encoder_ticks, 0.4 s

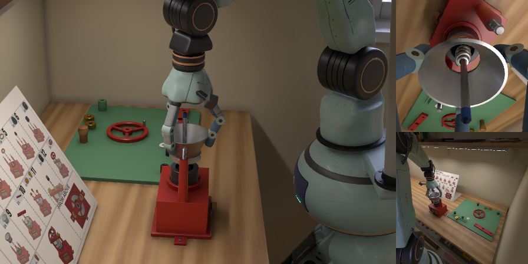R joints -37 10 108 -6 56 41, 339 255 183, 0 -1 -100, 100 -1 0, 72, tips 0 -44 146, 38 22 147, -38 22 147. Torso joints 269. Base. Camera 312 1267 692, 0 -90 -44, -100 -3 4
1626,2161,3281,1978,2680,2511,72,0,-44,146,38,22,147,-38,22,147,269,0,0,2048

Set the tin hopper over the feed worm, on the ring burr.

1628,2173,3303,1975,2640,2513,57,0,-39,146,27,17,145,-27,17,145,269,0,0,2048
